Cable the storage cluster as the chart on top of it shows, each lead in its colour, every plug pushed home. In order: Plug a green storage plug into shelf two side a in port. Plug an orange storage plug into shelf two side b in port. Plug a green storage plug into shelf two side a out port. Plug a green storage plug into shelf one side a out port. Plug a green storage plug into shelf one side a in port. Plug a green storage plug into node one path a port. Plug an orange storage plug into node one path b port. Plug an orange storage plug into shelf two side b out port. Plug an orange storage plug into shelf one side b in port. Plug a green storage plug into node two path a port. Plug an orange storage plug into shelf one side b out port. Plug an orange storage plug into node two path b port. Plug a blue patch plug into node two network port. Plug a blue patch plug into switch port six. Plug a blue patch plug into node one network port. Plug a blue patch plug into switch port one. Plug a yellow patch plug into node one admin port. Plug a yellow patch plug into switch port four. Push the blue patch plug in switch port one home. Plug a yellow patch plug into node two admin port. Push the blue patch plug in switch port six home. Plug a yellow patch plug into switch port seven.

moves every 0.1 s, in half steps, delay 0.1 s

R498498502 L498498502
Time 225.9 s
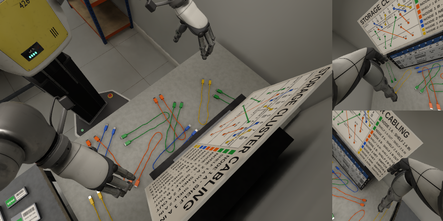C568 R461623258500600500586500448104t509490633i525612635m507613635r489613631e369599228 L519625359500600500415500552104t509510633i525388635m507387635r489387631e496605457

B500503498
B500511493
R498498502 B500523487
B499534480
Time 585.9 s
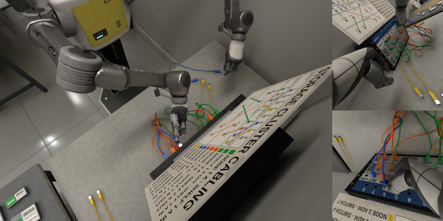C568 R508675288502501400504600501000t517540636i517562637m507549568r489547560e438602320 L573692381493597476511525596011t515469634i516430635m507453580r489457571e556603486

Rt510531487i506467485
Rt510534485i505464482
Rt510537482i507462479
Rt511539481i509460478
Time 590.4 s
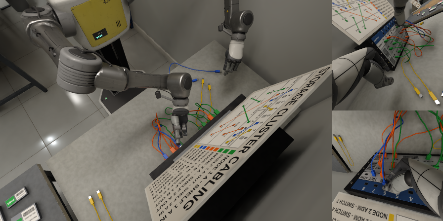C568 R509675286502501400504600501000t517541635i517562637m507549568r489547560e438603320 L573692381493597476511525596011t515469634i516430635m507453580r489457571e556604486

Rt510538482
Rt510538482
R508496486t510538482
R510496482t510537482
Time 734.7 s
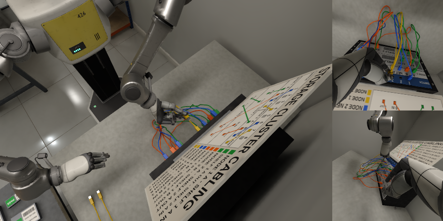C568 R435680271547585522580448529008t516534634i517568635m507547580r489543571e314632282 L514667310598516488519405525000t517459635i517438637m507451568r489453560e504586384

L502532482530496482500t510464482
L512526478518498484500t510464482
L520518474508498490500t510464482
L524510474t510464482e486530478
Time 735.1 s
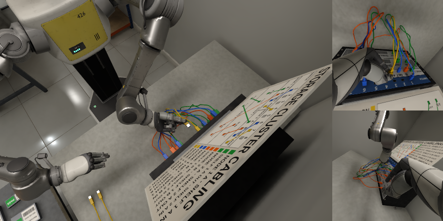C568 R435680271547585522580448529008t516534634i517568635m507547580r489543571e314632282 L515673305600505494505400503000t517459635i517438637m507451568r489453560e494594370

L518504484t505464482i509541478e492516488
Lt505464482
Lt505464482
Lt505464482
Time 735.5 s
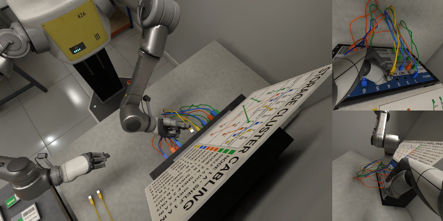C568 R435680271547585522580448529008t516534634i517568635m507547580r489543571e314632282 L518675301600503494503400501000t517460635i517439637m507451568r489453560e492597368

L502498502t504467484i508538481
Lt505464482i509541478
Lt505464482
Lt505463482
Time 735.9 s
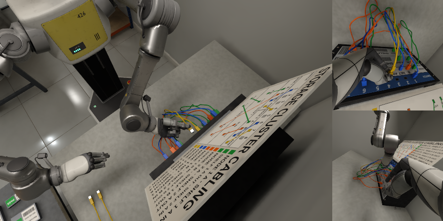C568 R435680271547585522580448529008t516534634i517568635m507547580r489543571e314632282 L518675301600503494503400501000t517460635i517439637m507451568r489453560e492597368

Lt505464482
Lt505464482
Lt505464482
Lt505464482
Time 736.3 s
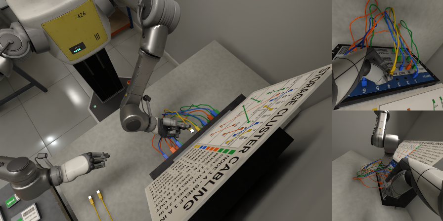C568 R435680271547585522580448529008t516534634i517568635m507547580r489543571e314632282 L518675301600503494503400501000t517460635i517439637m507451568r489453560e492597368

Lt505464482
Lt505464482
Lt505464482
Lt505464482
Lt505464482
L502498500498494502500t505464482
L504498496496492504500t505464482
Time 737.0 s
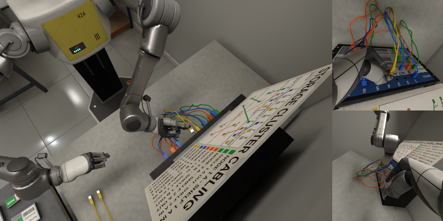C568 R435680271547585522580448529008t516534634i517568635m507547580r489543571e314632282 L518675301600503495503400502000t517460635i517439637m507451568r489453560e492597368

L506496494496490504500t505464482
L508496494496492502500t505464482
L510496494496494502500t505464482
L510496492t505464482
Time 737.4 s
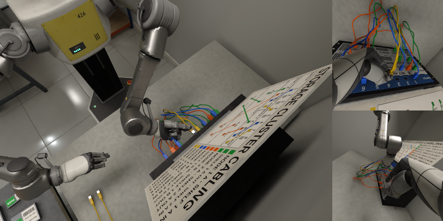C568 R435680271547585522580448529008t516534634i517568635m507547580r489543571e314632282 L519675299600505500505400504000t517460635i517439637m507451568r489453560e491599367

L512496492t505464482
L512498494t505464482
Lt505464482
Lt505464482
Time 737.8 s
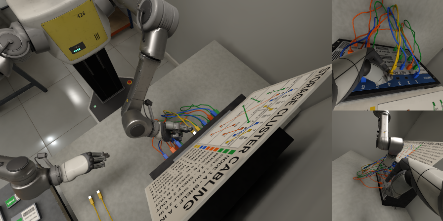C568 R435680271547585522580448529008t516534634i517568635m507547580r489543571e314632282 L520675298600505501505400504000t517459634i517439637m507451568r489453560e491600366

Lt505464482
Lt505464482
Lt505464482
Lt505464482
Lt505464482
Lt505464482
L506496498t505464482
L502496504t505464482
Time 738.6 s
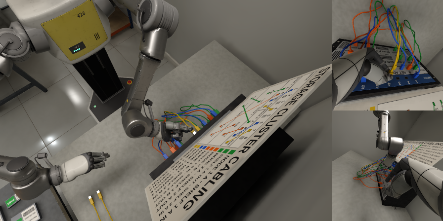C568 R435680271547585522580448529008t516534634i517568635m507547580r489543571e314633282 L520675298600505501505400504000t517459634i517439637m507451568r489453560e491600366

L500498506t505464482
L502500506t505464482
L506498504t505464482
L508498500t505464482
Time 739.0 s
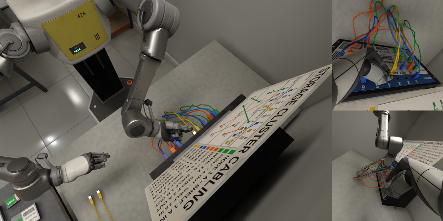C568 R435681271547585523580448529008t516534634i517568635m507547580r489543571e314632282 L520675298600505501505400505000t517460635i517439637m507451568r489453560e492600367

L508498498t505464482
L508498498t505464482
Lt505464482
Lt505464482
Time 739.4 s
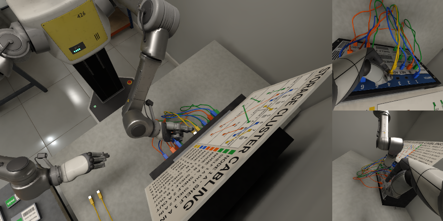C568 R435680271547585522580448529008t516534634i517568635m507547580r489543571e314632282 L521675298600505501505400505000t517459634i517439637m507451568r489453560e492601367

Lt505464482
L506498500t505464482
L510498496t505464482
L512496494t505464482
L514496492t505464482
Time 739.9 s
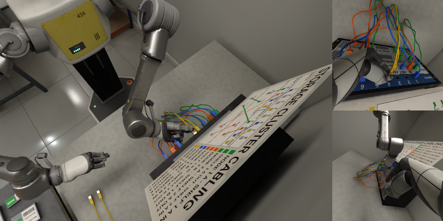C568 R435680271547585522580448529008t516534634i517568635m507547580r489543571e314632282 L521675297600505501505400505000t517459634i517439637m507451568r489453560e492601366

L514496492t505464482
Lt505464482
Lt505464482
Lt505464482
Lt505464482
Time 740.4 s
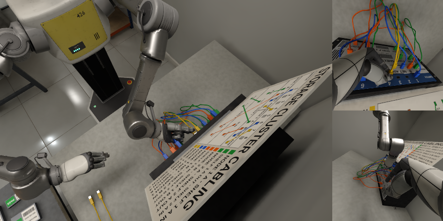C568 R435680271547585522580448529008t516534634i517568635m507547580r489543571e314633282 L522675297600506501506400504000t517459634i517439637m507451568r489453560e492602366

Lt505464482
L512496492t505464482
L510496490t505464482
L514494492t505464482
L516492496t504464482
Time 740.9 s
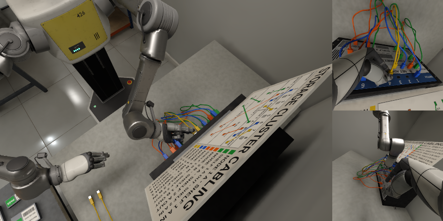C568 R435680271547585522580448529008t516534634i517568635m507547580r489543571e314633282 L522675296600506501506400504000t517459634i517439637m507451568r489453560e491602366

L518494498t504464482
L518498498t504464482
L516500496t504464482
L514502492t504464482
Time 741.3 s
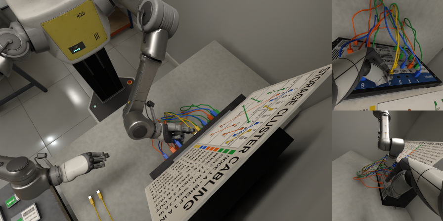C568 R435680271547585522580448529008t516534634i517568635m507547580r489543571e314633281 L522675297600506501506400504000t517459634i517438637m507451568r489453560e492602366

L512498490t504464482
L512494490t504464482
L514492492t504464482
L516492494t504464482
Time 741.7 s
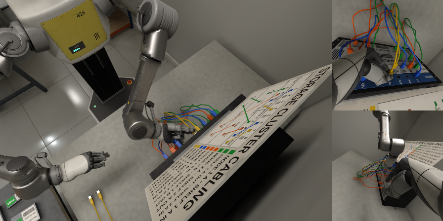C568 R435680272547585522580448530008t516534634i517568635m507547580r489543571e314633281 L522675296600506501506400504000t517459634i517439637m507451568r489453560e492602366

L516494494t504464482
L516496494t504464482i508541478
Lt504464482
Lt504464482
Lt505464482
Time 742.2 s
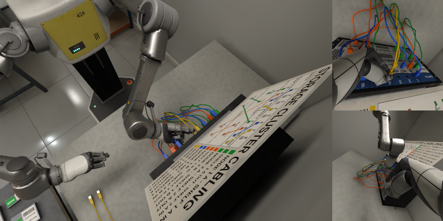C568 R435680271547585522580448529008t516534634i517568635m507547580r489543571e314633282 L522675296600506501506400504000t517459634i518438637m507451568r489453560e492602366

Lt505464482
Lt505464482
L514496492t505464482
L512496490t505464482
L516492492t505464482
L518492494t505464482
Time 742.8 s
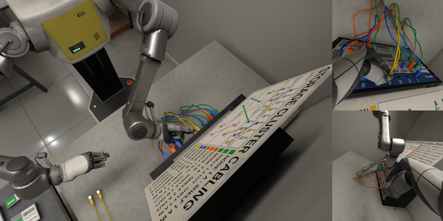C568 R435680272547585522580448529008t516534634i517568635m507547580r489543571e314633281 L522675296600506501506400504000t517459634i518438637m507451568r489453560e492602366

L520494496t505464482
L516498500t505464482
L514500498t505464482
L512502496t505464482
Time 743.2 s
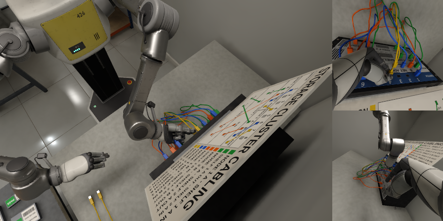C568 R435680271547585522580448529008t516534634i517568635m507547580r489543571e314633282 L523675296600506500506400504000t517459634i518439637m507451568r489453560e492602366

L510498494t505464482
L510494492t505464482
L512492494t505464482
L514492496t505464482e494498498
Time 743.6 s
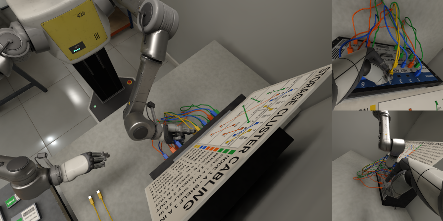C568 R435680271547585522580448529008t516534634i517568635m507547580r489543571e314633281 L523675296600506501506400504000t517459634i518439637m507451568r489453560e492603366

L514494498t505464482
L514496498t505464482
Lt505464482
Lt505464482
Lt505464482
Lt505464482
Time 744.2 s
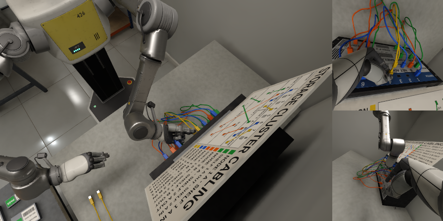C568 R435680271547585522580448529008t516534634i517568635m507547580r489543571e314633282 L523675296600506501506400504000t517459634i518439637m507451568r489453560e491602366

L510496498t505464482
L504498502t505464482
L500498506t505464482
Lt505464482
L500496504t505464482
Lt505464482
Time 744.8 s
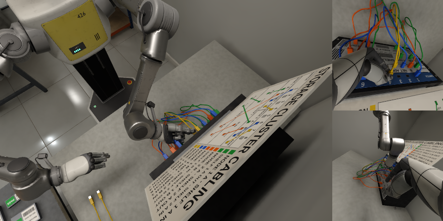C568 R435681271547585523580448529008t516534634i517568635m507547580r489543571e314633282 L523675296600506501506400505000t517460634i518439637m507451568r489453560e491601366

Lt505464482
Rt500497500i500502500 Lt504465483i507540479m500501500r500501500
Rt499495500i499504500 Lt502477490i504527488m500502503r500502503
Rt499496500 Lt500496497i501506496m500501506r500501505
Lt499506500i499494498m500502509r500503508
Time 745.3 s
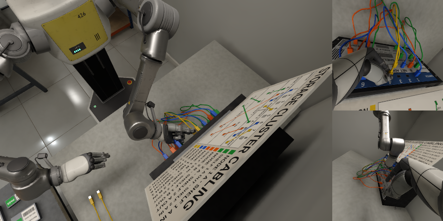C568 R435680271547585522580448529012t515530634i516570635m507547580r489543571e314632282 L522675296600506501506400504000t517460634i518438637m507452569r489454562e491601366

Ri500501500 Lt499507500i498493498m499501508r500503509
L498498504t499507501i498494499m500502505r500502509
Lm500500502
Lt500501500i500499500m500499502r500499504
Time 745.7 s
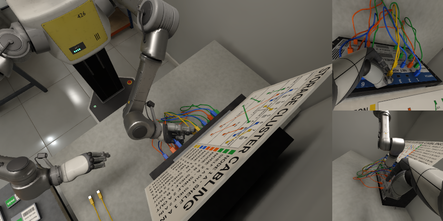C568 R435680271547585522580448529014t515529634i516572635m507547580r489543571e314632282 L522674296600505501505400505008t516467634i516432635m507454579r489457572e491601366

R498500498500502500500 L496500504t500499500
R488506488498508506500 L480498508r500499500
R474514472496516512500 L460496511i500501500
R457522455494528520500 L446488515498500500500r500500498
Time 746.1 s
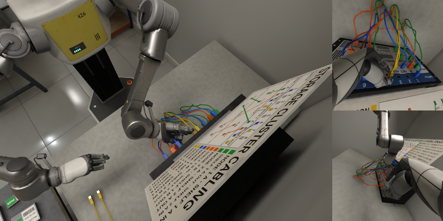C568 R433682269545587520583451526014t515529634i516572635m507547580r489543571e313632282 L519675297600506501506400505009t516467634i517431635m507453580r489456575e491600366

R447528441494536526500 L446472519496500502500
R445528437494536528500 L466444520492502508500r501500498
R449526441496534524500 L490422524486504514500r501500497e525434546
R463520457496526518500 L510414534476506522500e551426575
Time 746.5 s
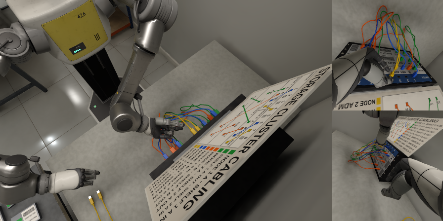C568 R422689255532594508594468506014t515529634i516572635m507547580r489543571e308623285 L511667300600509499509401509008t516467634i517432635m507453580r489456573e490594368

R478512474496518514500 L523428546466508530500e577436603
R492504490 L533458558459512537500
L535486564453514543500r499501500
R500498502 L535500568449514545500
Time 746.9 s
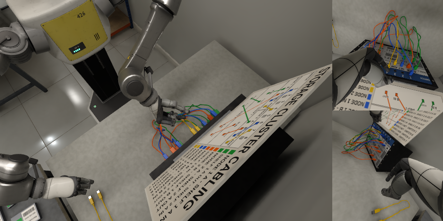C568 R417692249525597504597475496014t515529634i516572635m507547580r489543571e307619286 L515656309594530486533411532008t516467635i517432635m507453580r490456571e506580390

R500498502500500500500 L537506569447512545500
L537508569447512545500
L537512569447512543500
L537516569447510543500
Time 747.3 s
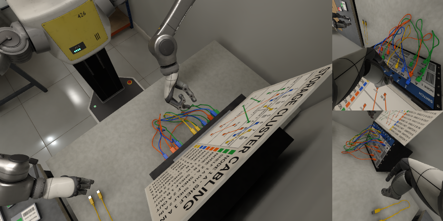C568 R417692249525597504597475495014t515529634i516572635m507547580r489543571e307619286 L522658324576550459564450558008t516467635i517432635m507453580r489457571e532594435

L537522567449508541500
L535524560453508537500
L537528541460506531500
L542530511474504520500
